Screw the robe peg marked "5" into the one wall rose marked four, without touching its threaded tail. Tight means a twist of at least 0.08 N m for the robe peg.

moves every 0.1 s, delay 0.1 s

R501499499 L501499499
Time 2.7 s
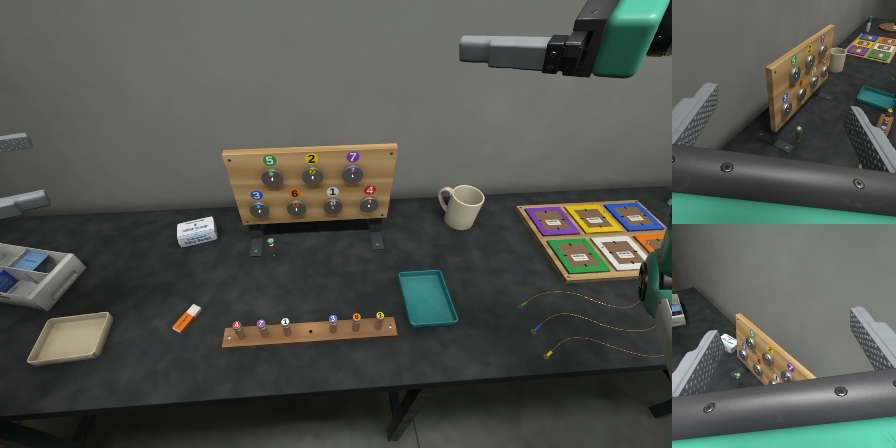C546 R534521341425517564558469576110e619593307 L396564336578517561558519421110e363627244

R496501498501499498500
R489504497502498494500
R482507496503497490500
R477509496503496486500
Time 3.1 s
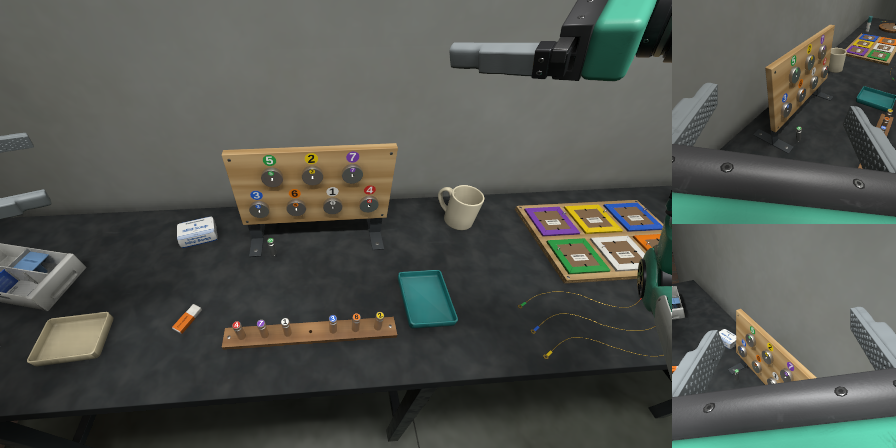C546 R531522341425520563554465576110e618592308 L396564336578517561558519421110e363627244

R474512496504495483500
R473514497504494482500
R473516498504494482500
R474517498504494482500
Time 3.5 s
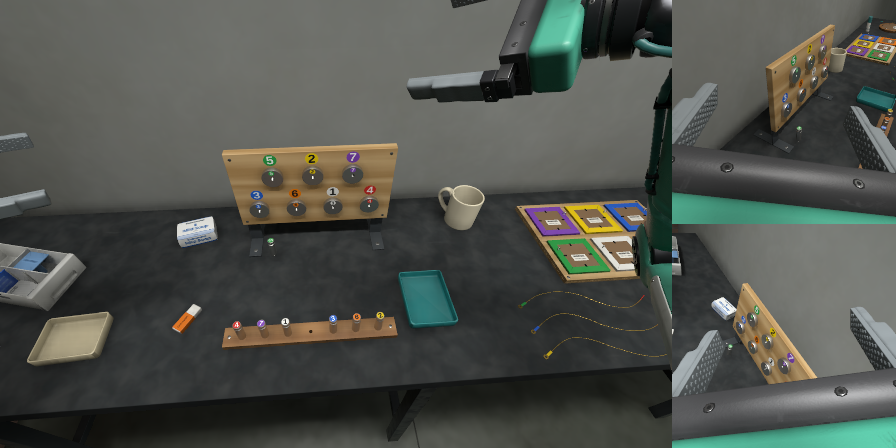C546 R521527340427533559540450577110e615584314 L396564336578517561558519421110e363627244

R474519499504494482500
R474520500504494483497
R475522501505494483500
R476524502505494482495
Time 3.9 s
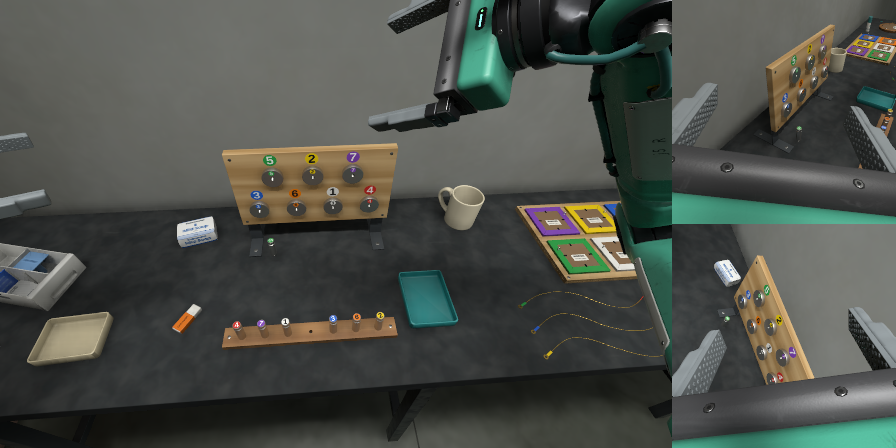C546 R508536340433550556516436576107e608577320 L396564336578517561558518421110e363627244

R475525503504494482500
R476527503504494482495e477493512
R476528504504494482500e476496512
R477530505504494483494
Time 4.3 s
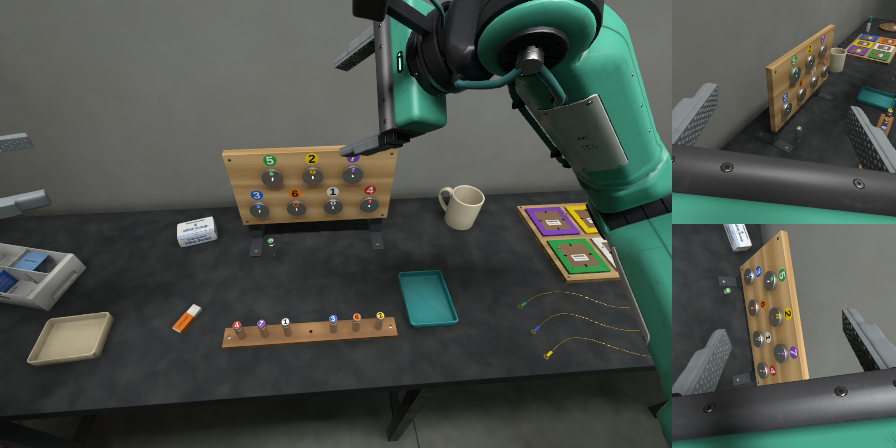C546 R497548342444563554491431571097e600573326 L396565336578517561558518421110e363627244

R477531506505494482500
R478532507505494482495
R479534508504494482500
R479536509504494483493
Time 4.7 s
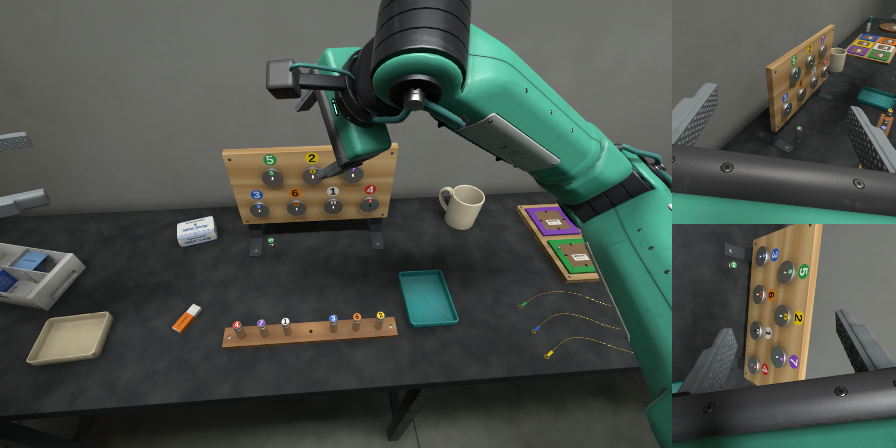C546 R488560345456572554469431566086e590570330 L396564336578517561558518421110e363626244

R478537509504494483500
R479539510504494482494
R480540511505494482500
R481542512505494482492
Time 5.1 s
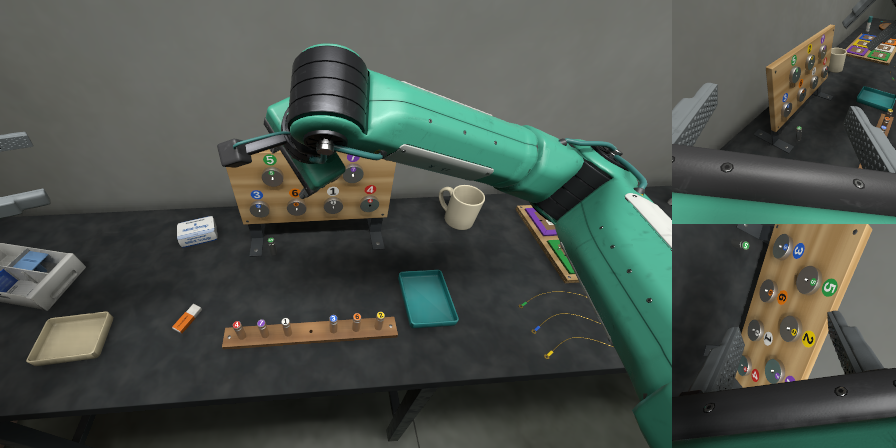C546 R478576350471578555446439558073e579569333 L396564336578517561558518421110e363626244

R481543513504494483500
R481543513504494483492e470507502
R482544513504493483500
R483546513504493482491
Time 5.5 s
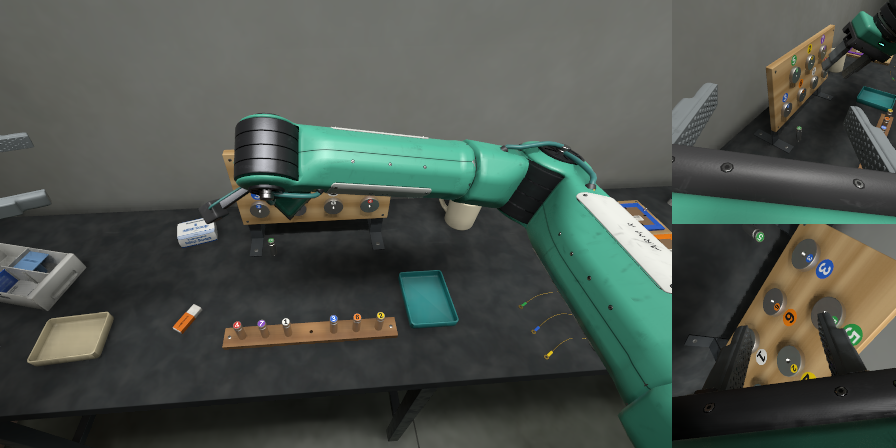C546 R469598356489580559424455547057e568570334 L397565336578517561558518421110e364627244

R484547514504493483500
R485547515504493483497
R487547514504493483500
R488546513504493482500
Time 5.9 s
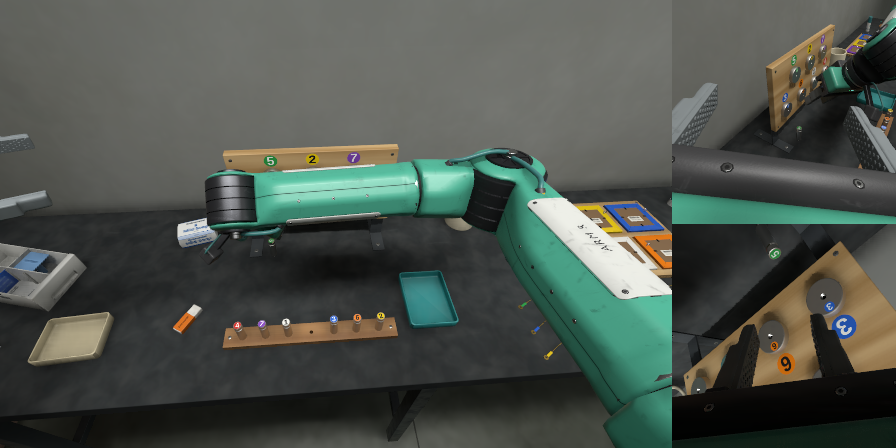C546 R462619363504578563410474537045e554572334 L397565336578517561558518421110e364627244

R491541511503494484500e469513494
R493533508502495486500
R497523505502495490500
R500516502501496492500
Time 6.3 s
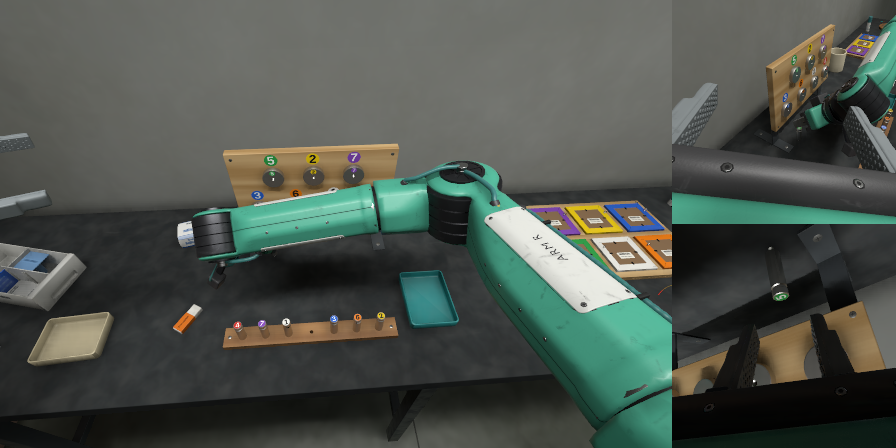C546 R458635368516572567404495528045e542576332 L397565336578517561558518421110e364627244

R501508500501498495500
R501502499
hold
hold
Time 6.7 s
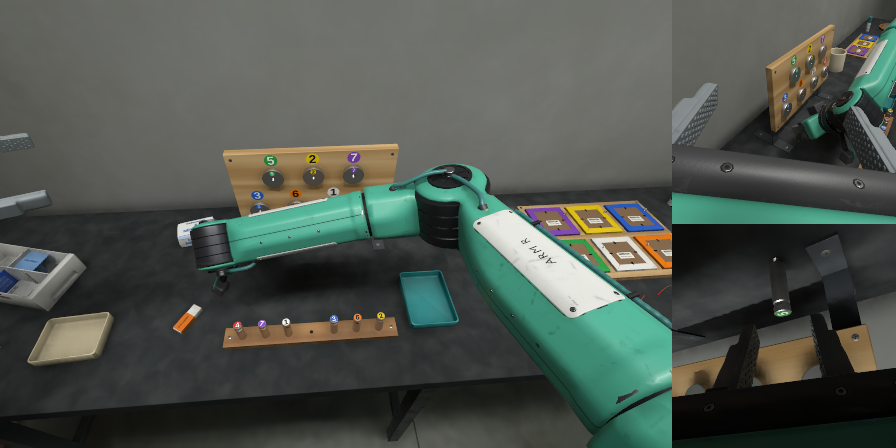C546 R458638369518570569403500525045e538577331 L397565336578517561558518421110e364627244

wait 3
R501498498
hold
hold
R502500500500500500492
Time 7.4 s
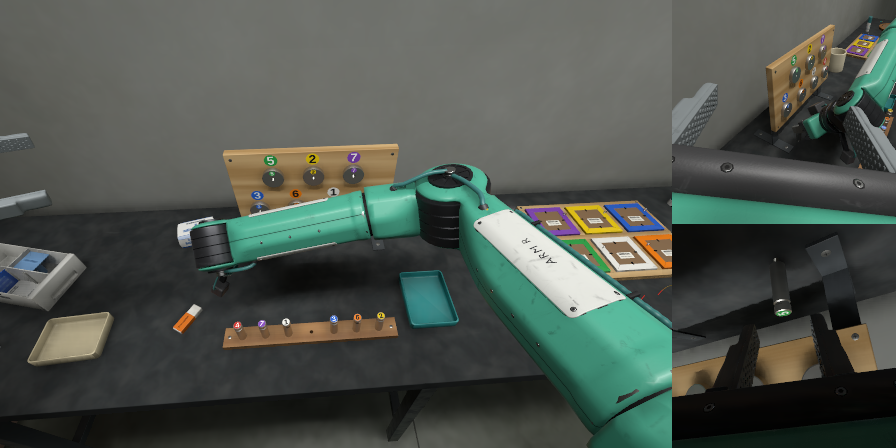C546 R458638368518571568403500525045e538577331 L397565336578517561558518421110e364627244

R502506503
R503514506500500500488
R503519508
R503520508500500500497
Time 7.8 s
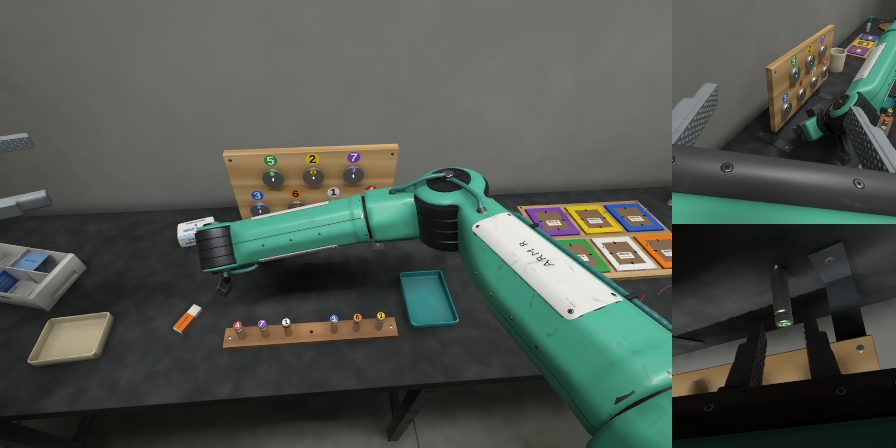C546 R458641370518571568403500525032e538579331 L397565336578517561558518421110e364627244

R503517506
R503512504
R502505502
hold
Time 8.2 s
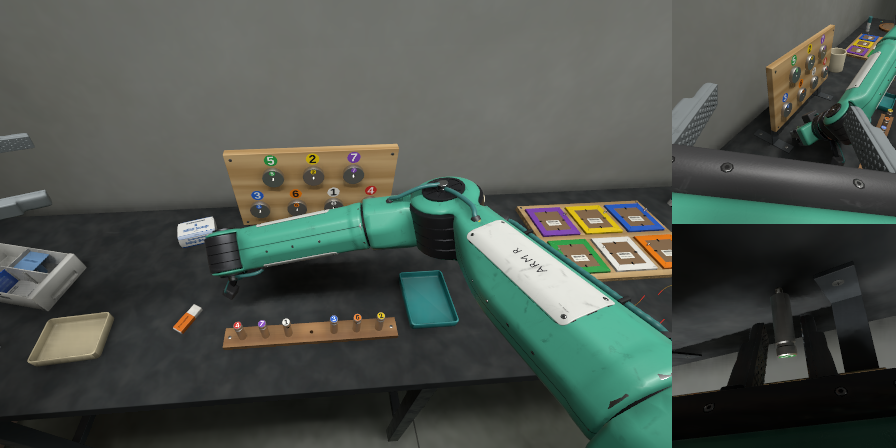C546 R459649373518571568403501526029e538582330 L397565336578517561558518421110e364627244

R501499499
R501499499500500501471
hold
R501499499500500500500
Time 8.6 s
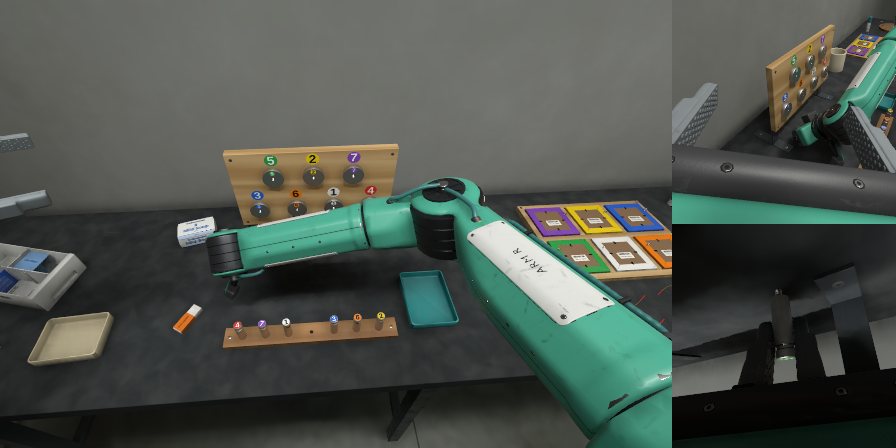C546 R459649373518571568403500525015e538582330 L397565336578517561558518421110e364627244

hold
hold
hold
R504492497
R506486495500499501500
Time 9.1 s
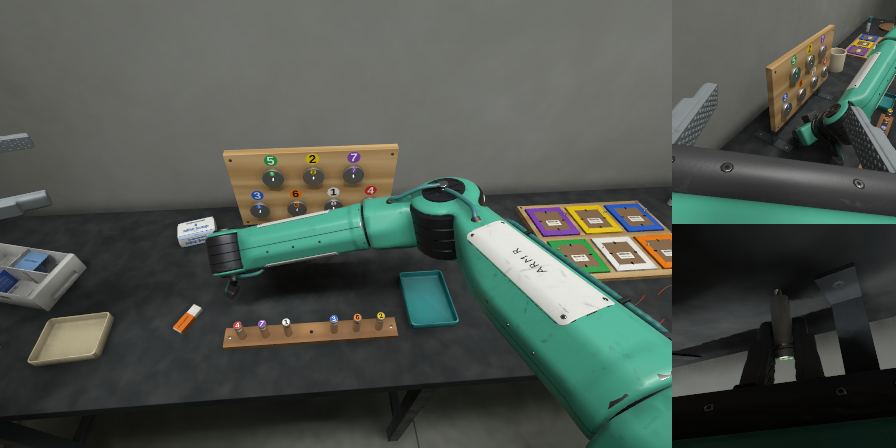C546 R459649373518571568403500525015e538582330 L397565336578517561558518421110e364627244

R507487495498498505500
R506492496495497510500e526502504
R504495496493495515500
R503497496492494518500
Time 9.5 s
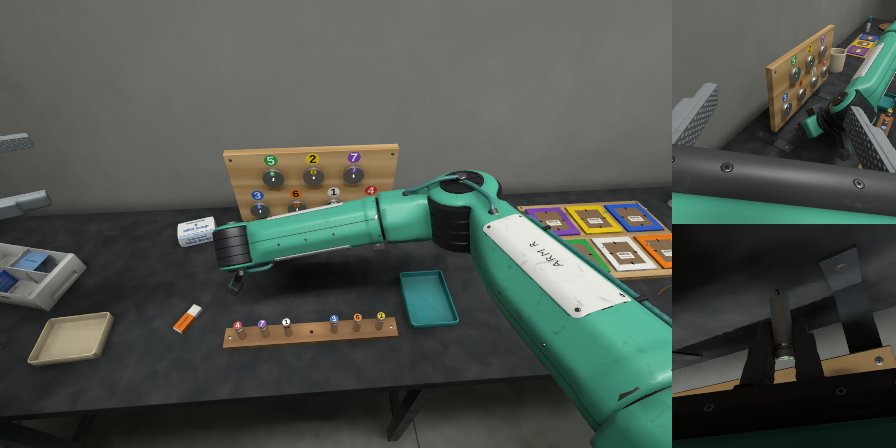C546 R461645372513573567403496523015e546581332 L397565336578517561558518421110e364627244

R503496495491493520500
R503496495491493521500
R503495495492494521500
R504495494492495521500
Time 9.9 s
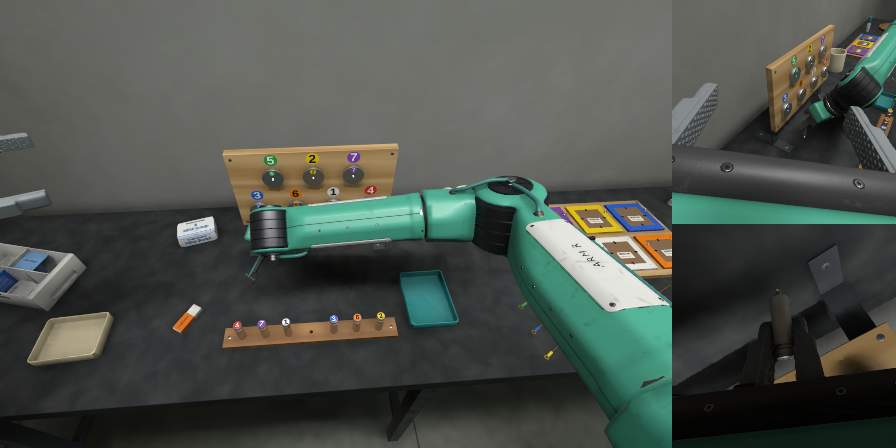C546 R462644370483581556406469516015e563584332 L397565336578517561558518421110e364627244

R506494494491495521500
R507494494491495521500
R509494494491496521500
R510493493492496521500
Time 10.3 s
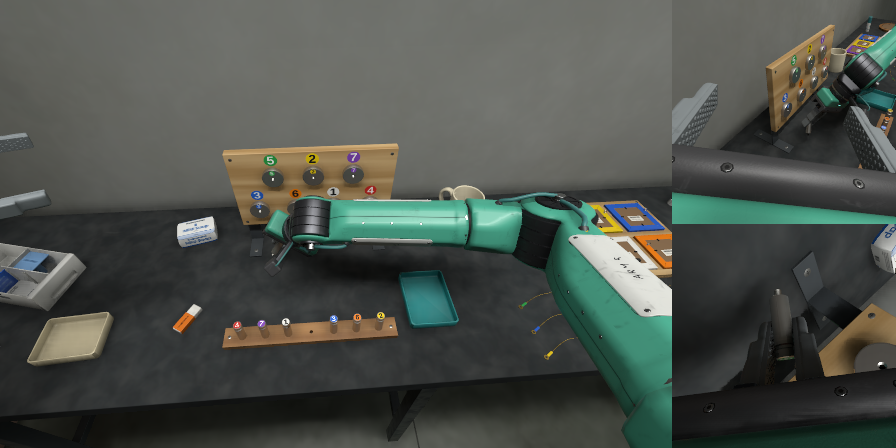C546 R463642368458579544416447515015e580589328 L397565336578517561558518421110e364627244

R512492493492497522500
R513491493492498522500
R516491493492499522500
R518491493491501522500
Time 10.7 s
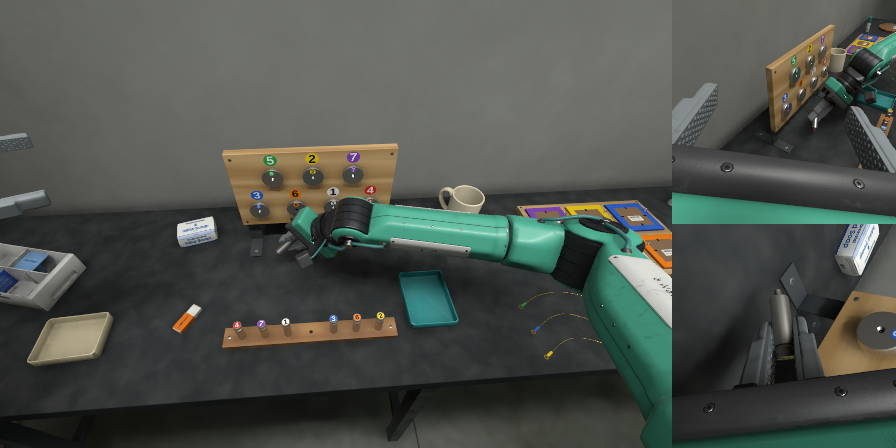C546 R468639365431565531438424521015e595595321 L396565336578517561558518421110e363627244

R520491493491502521500
R522489494492503521500
R524488494492505521500
R526489494491507520500
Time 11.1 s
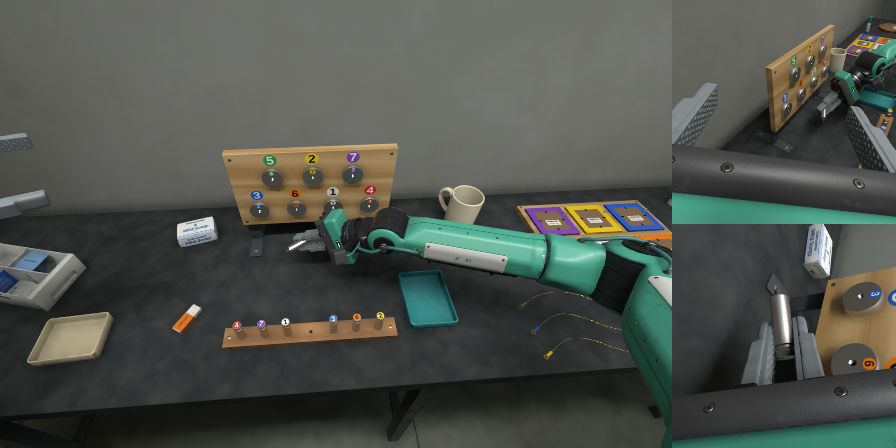C546 R476635363414544526465412533015e608598313 L396565336578517561558518421110e363627244

R529489495491510519500
R529488495491512517500e525507475
R526490495491513514500e521482492
R524491497491513512500e517466503
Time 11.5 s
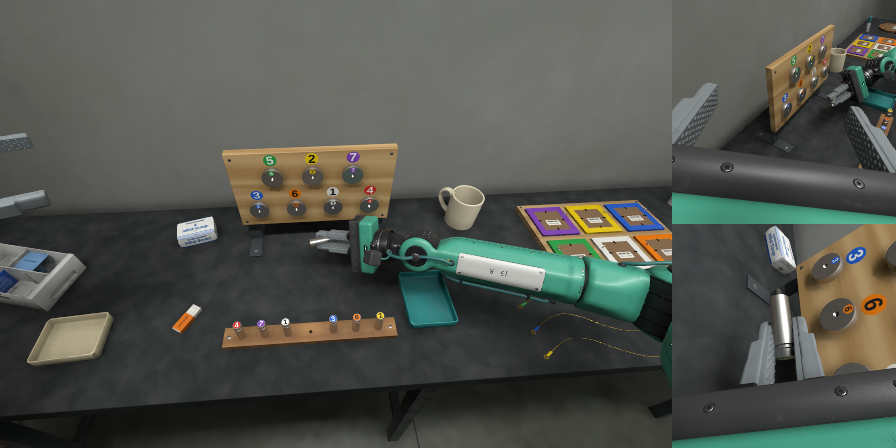C546 R488631361409523534495412547015e620600303 L396564336578517561558518421110e363627244

R525491500491516510500
R525492500490518509500
R524494501490519507500
R522495502490520506500
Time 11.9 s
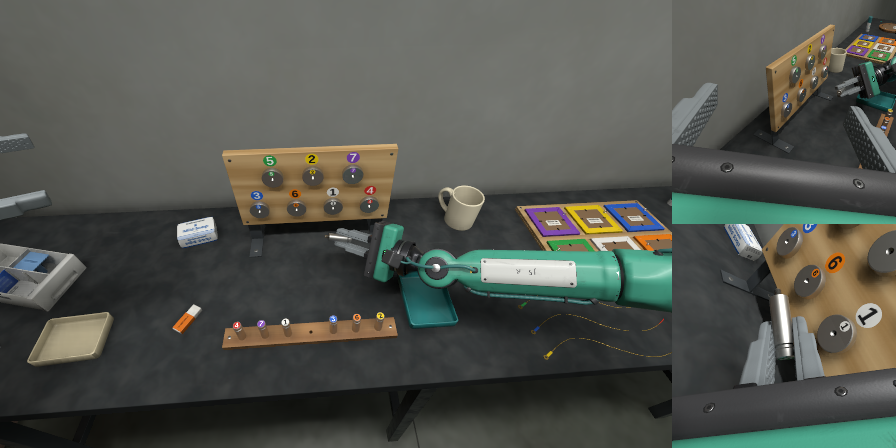C546 R498628361416515552521421557015e627586303 L396565336578517561558518421110e363627244

R520496504490520504500
R517497504490520503500
R515498504490521502500
R513498504490521501500
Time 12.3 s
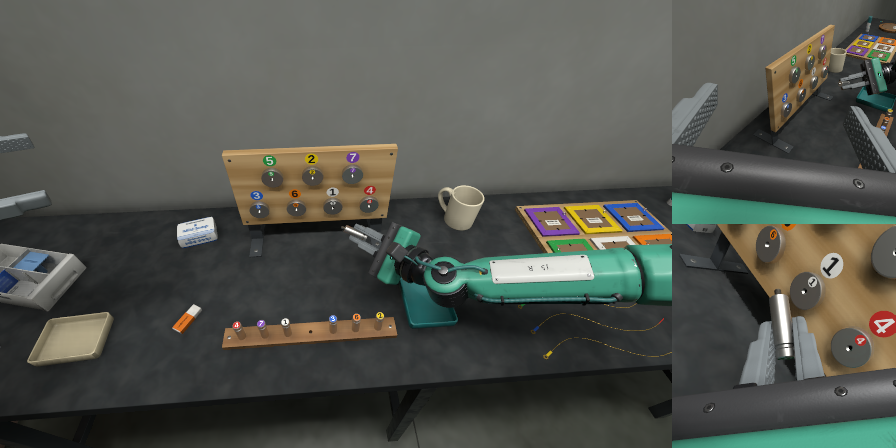C546 R507626363433520571543431559015e628581304 L396565336578517561558518421110e363627244

R511499504489521501500
R510499503490521501500
R509499503490521501500
R507499504490520501500e479500517
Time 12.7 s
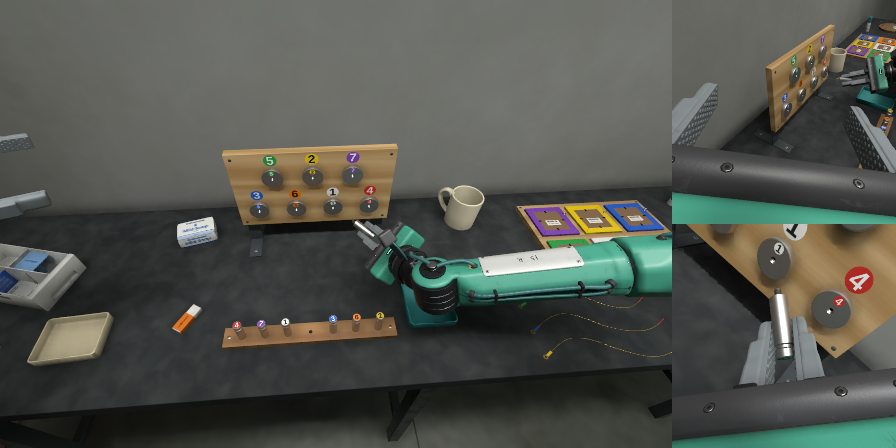C546 R512627365457531585561441553015e623580309 L396565336578517561558518421110e363627244

R506499504490521501500
R506499503490521501500
R505500502490521502500
R505500502490521502500
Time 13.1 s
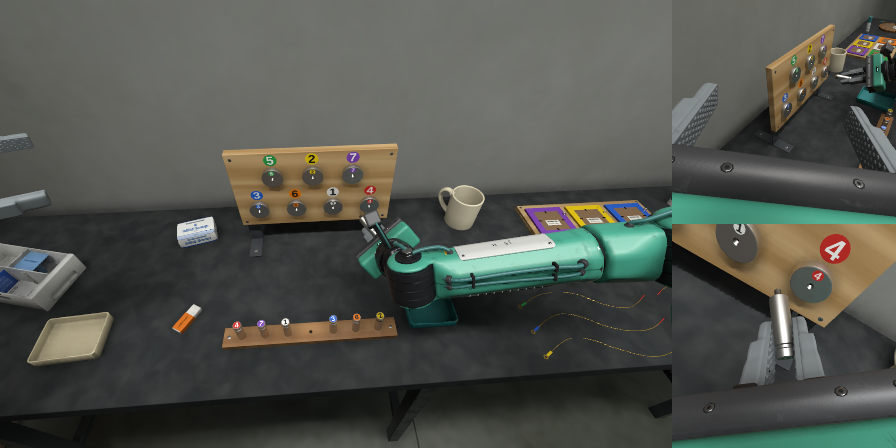C546 R515627367483544588576448540015e615581315 L396565336578517561558518421110e363627244

R504500501490521502500
R504500501490521503500e474502514
R503500501492519503500e477498513
R503499501494516502500
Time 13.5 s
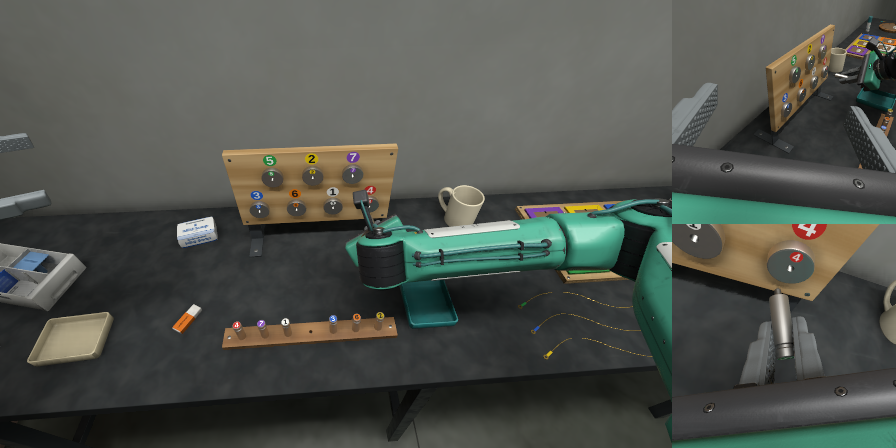C546 R517628367506556583586455525015e604583321 L396565336578517561558518421110e363627244

R503500499495513502500
R502500499496509502500
R501499499498505501500
hold
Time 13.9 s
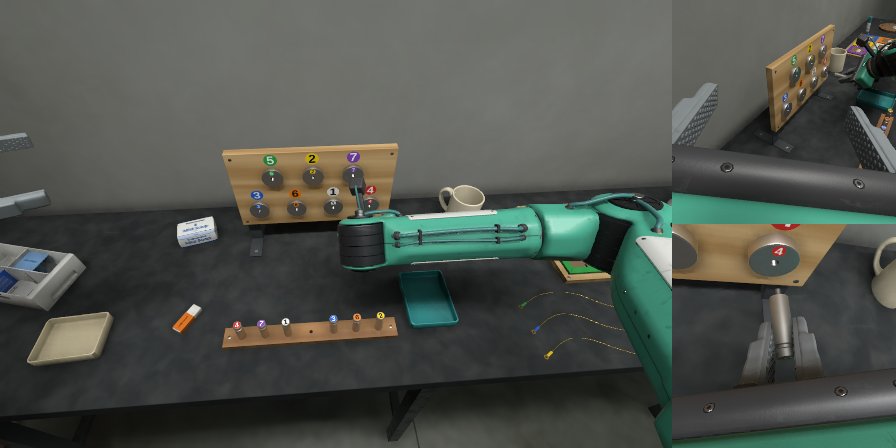C546 R518628368522564574591459508015e599584324 L396564336578517561558518421110e363627244

hold
R501499500
R501500503
R501500506
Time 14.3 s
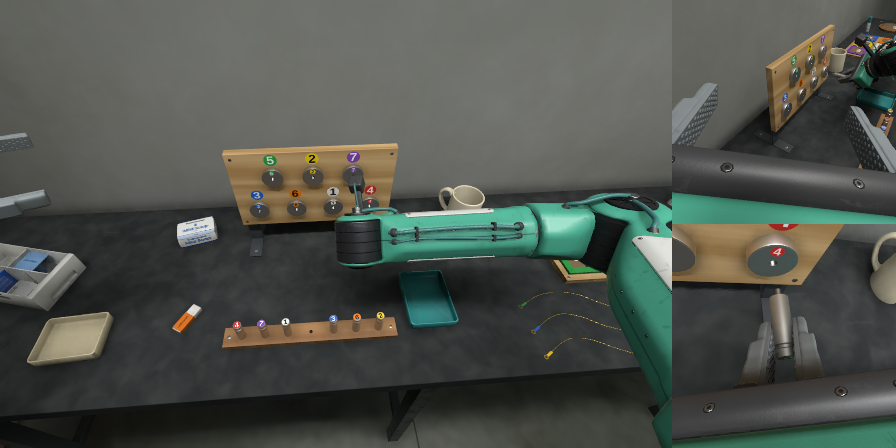C546 R518628368523565573591459507015e598584324 L396564336578517561558518421110e363627244

R500500508
R500499509
R500499508
R500499505
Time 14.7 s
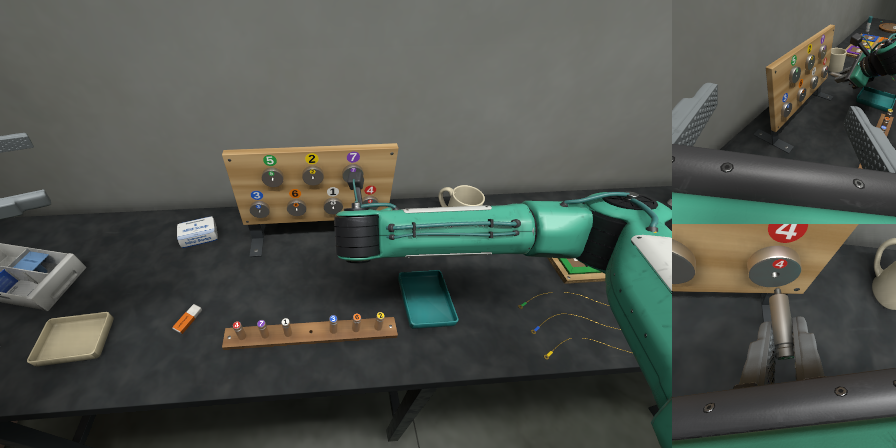C546 R517628372523565573591459507015e597583324 L396565336578517561558518421110e363627244

R500499502
hold
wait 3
R501498500
R501498501
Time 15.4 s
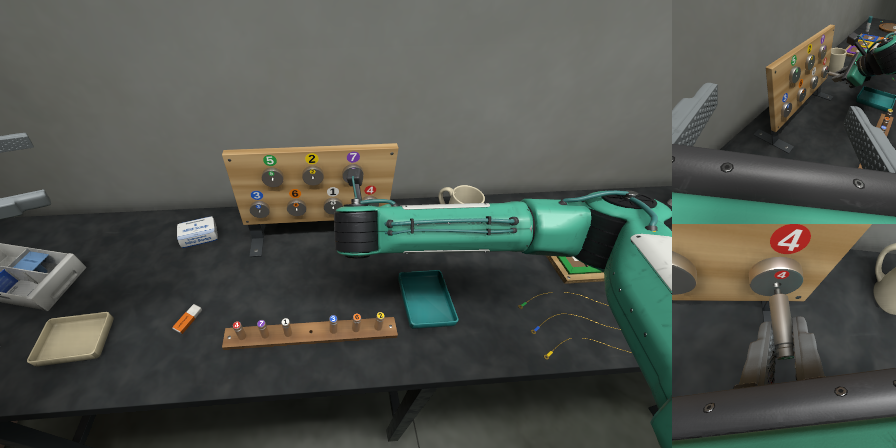C546 R517628373523565573591459507015e597583324 L396564336578517561558518421110e363627244

R501498502
R501498503
R501499503
R501499503
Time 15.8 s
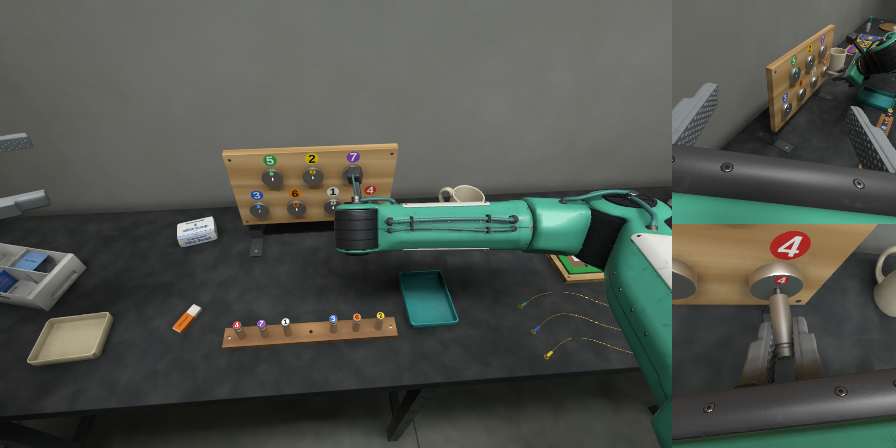C546 R517628375523565573591460507015e597583325 L396565336578517561558518421110e363627244

R501499499
hold
hold
hold
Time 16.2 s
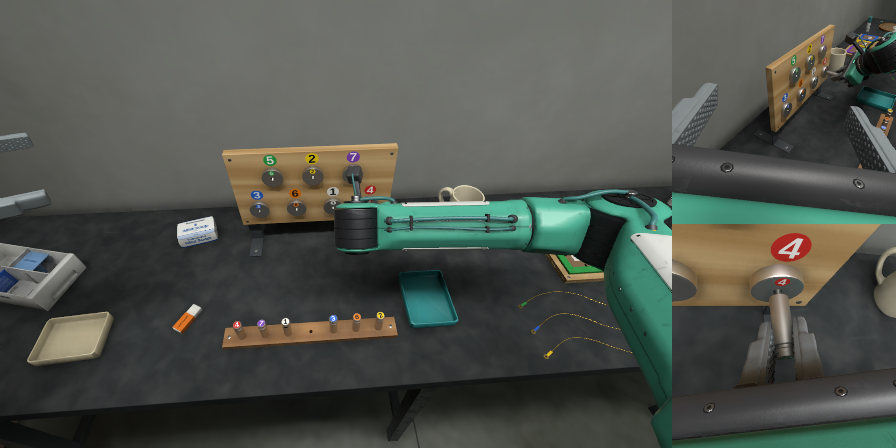C546 R517628375523565573591459507015e597583325 L396565336578517561558518421110e363627244

hold
hold
R501499499500500508500
R500499500499500516500
R500499500499501519500
